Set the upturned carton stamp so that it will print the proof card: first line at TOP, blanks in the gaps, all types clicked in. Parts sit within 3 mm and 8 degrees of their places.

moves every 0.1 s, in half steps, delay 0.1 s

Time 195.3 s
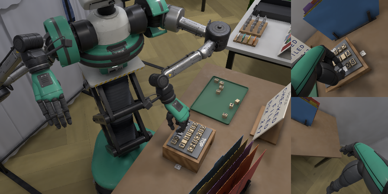C544 R427649389500600500549500413096t515488623i521606624m504606625r487607622l472604602e352657422 L521706414492600505417490556000t516464622i517442623m506456571r490460563l479461557e565646483

L614482558499536498500m500500502r500500502e556474644
L614496567499540498500m500500502l500500501e541484660
L606502578499544498500e521490669
L599502586498546496500m500500501e501492673
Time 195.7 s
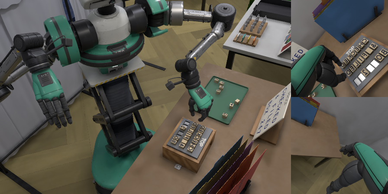C544 R428649390500600500549500413096t515488623i521606624m504606625r487607622l472604602e352657422 L544703427494600506435492576011t515472624i515435625m506457574r490460566l479461559e576641511

L591500594496546497500
L588500600497548499500
L583502604497550499500
L580500606497550499500
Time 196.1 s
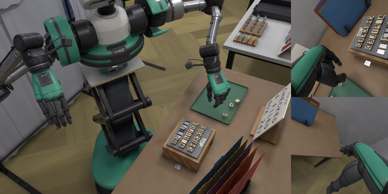C544 R427649390500600500549500413096t515488623i521606624m504606625r487607622l472604602e352657422 L564703448498600506465494594011t515472624i515434625m506457574r490460566l479461560e572640547

L576502608497548499500
L570504609499548498500e441498580
L563508612499548498500e442508568
L556510617497548499500e449510551
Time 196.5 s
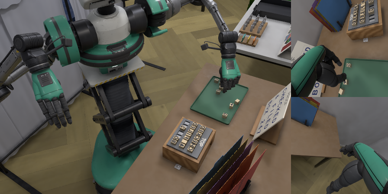C544 R427649390500600500549500413096t515488623i521606624m504606625r487607622l472604602e352657422 L579704470500600504499496600011t515472624i515434625m506457574r490460566l479461560e558638570

L546516624498548501500e452514543
L534520626498548501500e458516533
L523540622501546502500
L516556612501544502500
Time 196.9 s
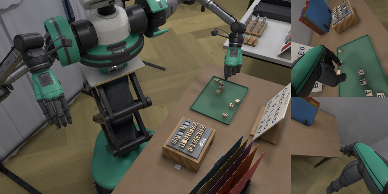C544 R427649390500600500549500413096t515488623i521606624m504606625r487607622l472604602e352657422 L588708496502600500532499595011t515472624i515434625m506457574r490460566l479461560e547641580

L510574582501536502500
L505580548501530502500
L503568521503522501500
L501550506503514501500
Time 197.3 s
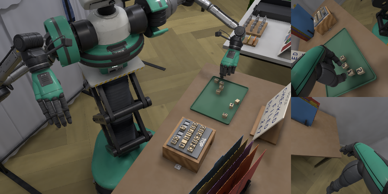C544 R427649390500600500549500413096t515488623i521606624m504606625r487607622l472604602e352657422 L589723512501600499554500584011t515472624i515434625m506457574r490460566l479461560e546643581

L498530501
L498514501500502500500
hold
L500502500
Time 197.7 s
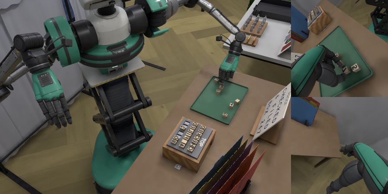C544 R427649390500600500549500413096t515488623i521606624m504606625r487607622l472604602e352657422 L589728512500600500558500581011t515472624i515434625m506457574r490460566l479461560e550644578

hold
hold
L501500497
L502502495
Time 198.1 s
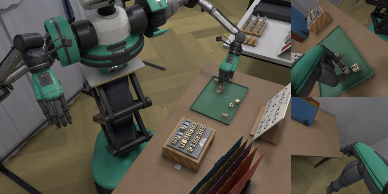C544 R427649390500600500549500413096t515488623i521606624m504606625r487607622l472604602e352657422 L589729512500600500558500581011t515472624i515434625m506457574r490460566l479461560e550644578

L500508496
L502514499
L500518500
L500520500t500497500i500502500
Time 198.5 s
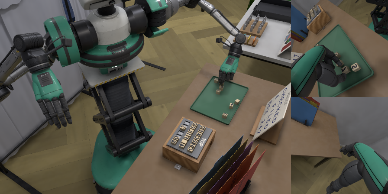C544 R427649390500600500549500413096t515488623i521606624m504606625r487607622l472604602e352657422 L590731511500600500558500582011t515472624i515434625m506457574r490460566l479461560e551644577

L500518500t500495500i500504500
L500514500t500495500i500504500
Lt500495500i500504500
Lt500496500i500504500
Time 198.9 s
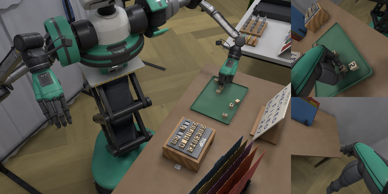C544 R427649390500600500549500413096t515488623i521606624m504606625r487607622l472604602e352657422 L590734511500600500558500582005t515468625i515438625m506457574r490460566l479461560e552644576

Lt500498499i500502499
Lt500493497i501507497m500500498r500500499l500500499
Lt501487496i502512496m500500497r500500497l501500497
Lt501486495i502512496m500500497
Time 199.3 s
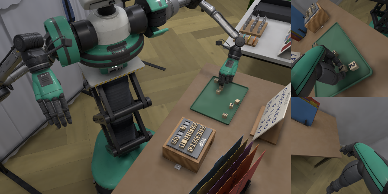C544 R427649390500600500549500413096t515488623i521606624m504606625r487607622l472604602e352657422 L590734511500600500558500582003t515466624i516440625m506456574r490460565l478461559e552644576

Lm500500497r500500497l501499497
L500494500i502512496m500500497r500500497l501499497
L500484500503500501500m500500497
L500460500m500500497r500500497l500500498
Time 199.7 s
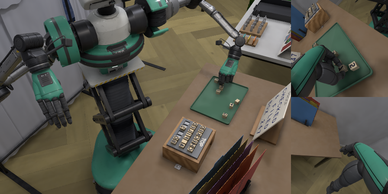C544 R427649390500600500549500413096t515488623i521606624m504606625r487607622l472604602e352657422 L590734511500600500558500581002t515465624i516440625m506456570r491460561l479460555e552644576

L496434497e478496519
L488406484503500501500m500500497r499499497l500500498e475494521
L475390467505498502500e481490516
L458402440506498504500t502488496m500500497l500499498
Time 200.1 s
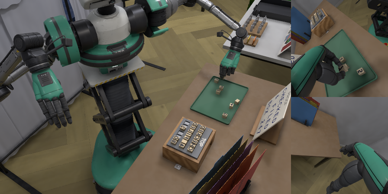C544 R427649390500600500549500413096t515488623i521606624m504606625r487607622l472604602e352656422 L588718509500600502558499582002t515465624i516440625m506456566r490459558l479460553e548643579

L442426417506498504500
L432454400508498503500m500499498r500499499l500499499
L427472393507496501500
L425484390505496502500
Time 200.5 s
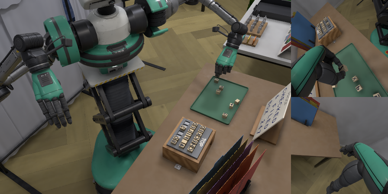C544 R427649390500600500549500413096t515488623i521606624m504606625r487607622l472604602e352657422 L576704491499600507556495582003t515465624i516440625m507455564r490458557l478459551e551640577

L425488390504498505500m500500499r500499499l500499500
L423494390504498505500
L423498390505496502500
L425498390505496502500
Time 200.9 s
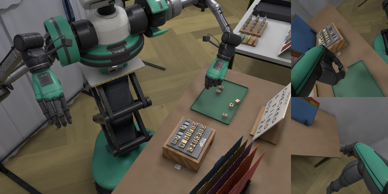C544 R427649390500600500549500413096t515488623i521606624m504606625r487607622l472604602e352657422 L560702468496599512555492583003t515465624i516440625m507455563r490457556l478458551e563639564

L425498390505498502500
L425498390504498503500e543496377
L426498391504498503500
L436508404503498501500
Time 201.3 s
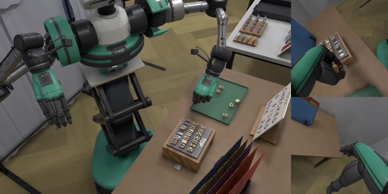C544 R427649390500600500549500413096t515488623i521606624m504606625r487607622l472604602e352657422 L544702445495598517554489584003t515465624i516440625m507455563r490457556l478458551e574639540

L448522423503498501500
L469532453
L488534479
L499526494498498501500
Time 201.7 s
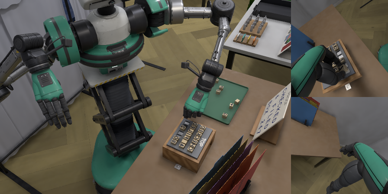C544 R427649390500600500549500413096t515488623i521606624m504606625r487607622l472604602e352657422 L534706431494598519553487584003t515465624i516440625m507455563r490457556l478458551e577639520

L502516499
hold
hold
hold
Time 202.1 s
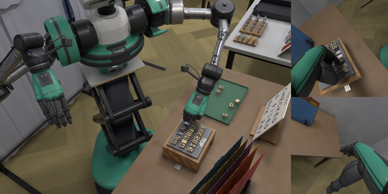C544 R427649390500600500549500413096t515488623i521606624m504606625r487607622l472604602e352657422 L534709430493598519552488584003t515465624i516440625m507455563r490457556l478458551e577640519

L503504501493496503500
L505508502487494506500
L506512504491496504500
L503516501496498502500
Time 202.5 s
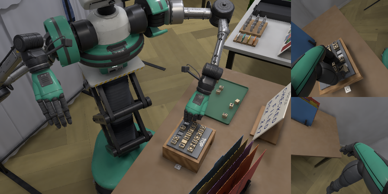C544 R427649390500600500549500413096t515488623i521606624m504606625r487607622l472604602e352657422 L535711430490599513550494586003t515465624i516440625m507455563r490457556l478458551e577641521

L500518500
L499516498
L501510497
L501506497
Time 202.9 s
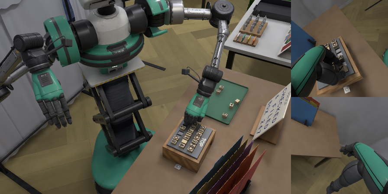C544 R427649390500600500549500413096t515488623i521606624m504606625r487607622l472604602e352657422 L535714430490599512550494586003t515465624i516440625m507455563r490457556l478458551e576642522

L501504497498500501500
L501504497495500498500
L500504500487500495500
L498506505479500492500
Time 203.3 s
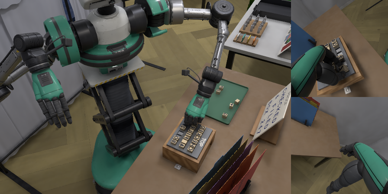C544 R427649390500600500549500413096t515488623i521606624m504606625r487607622l472604602e352657422 L535715430491599510550496587003t516466624i516441625m507455563r490457556l478458551e576643522

L497506508476500492500
L497506508479500492500
hold
hold
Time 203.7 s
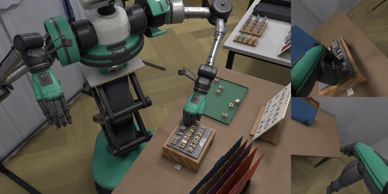C544 R427649390500600500549500413096t515488623i521606624m504606625r487607622l472604602e352657422 L535716431496600494550507586003t516466624i516440625m507455563r490457556l478458551e576643528

hold
Lt501490497i501509497
Lt500497499i500503499
Lt500501500i500499500
Lt500502500i500499500
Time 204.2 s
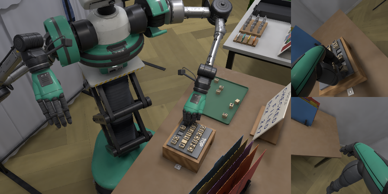C544 R427649390500600500549500413096t515488623i521606624m504606625r487607622l472604602e352657422 L535716431496600494550507586004t516466624i516440625m507455563r490457556l478458551e576643529

Lt500502500i500499500
Lt500503500i500498500
Lt500505501i500496500
Lt500506501
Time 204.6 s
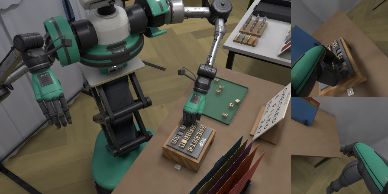C544 R427649390500600500549500413096t515488623i521606624m504606625r487607622l472604602e352657422 L535716431496600494550507586006t516467623i516437625m507455563r490457556l478458551e576644529

Lt500507501i500499500
hold
Lt500506501
Lt500501500i500499500m500501504r500502502l500501501
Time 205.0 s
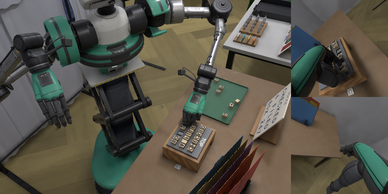C544 R427649390500600500549500413096t515488623i521606624m504606625r487607622l472604602e352657422 L535716431496600495550507586013t516473624i516435625m507455563r490457556l478458551e576644529

Lt500499500
Lr500501502l500500501
L500496500l501500501
L500488500r500499501l501500501
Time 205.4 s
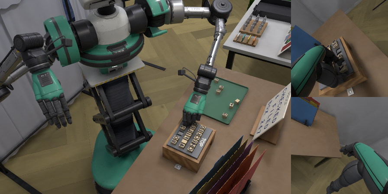C544 R427649390500600500549500413096t515488623i521606624m504606625r487607622l472604602e352657422 L535716431496600494550507586014t516474624i516434625m507456566r490459558l478459552e576644529

L498480501501500497500m500500502r500500502l500500502
L498476501508502494500i500499500l500501502
L502476504517502490500t499501500m500500502r500500502l501503503e503482479
L508484512521502488500m500500502r500500502l501502503
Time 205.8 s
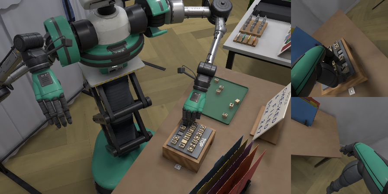C544 R427649390500600500549500413096t515488623i521606624m504606625r487607622l472604602e352657422 L535713431498600497551504586013t516473624i516433625m507456568r490459560l478459554e576643529

L514494520517502490500i499500500m500500502l501501503
L510506517510502493500m500500502r500500502
L506514508m500500502r500500502l500500502
L501518502m500500502r500500502
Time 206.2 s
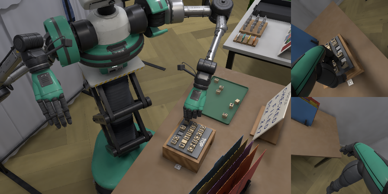C544 R427649390500600500549500413096t515488623i521606624m504606625r487607622l472604602e352657422 L537711434505600508552490585015t515474624i515432625m507457570r490459562l479461557e576640527

L500520500m500500502r500500502
L501520502i500499501m500500502r500500502l500500501
Li500497501m499500502
Li500495502m499500502r500501501
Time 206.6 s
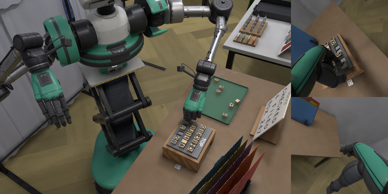C544 R427649390500600500549500413096t515488623i521606624m504606625r487607622l472604602e352657422 L537712434506600507552491585013t515474624i515436624m507457572r490459565l479461559e576641526

hold
Lt500501500i499492502
L503512505
L503502507t500501500i499491502
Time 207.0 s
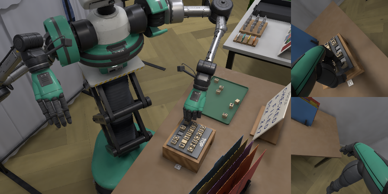C544 R427649390500600500549500413096t515488623i521606624m504606625r487607622l472604602e352657422 L537712434505600506552492585013t515474624i516435624m506457574r490460566l478461559e576641526

L508474512504506498500i499491502
L515450522502512499500
L539452554500530500500i500501500
L564472591499548503500i500504499
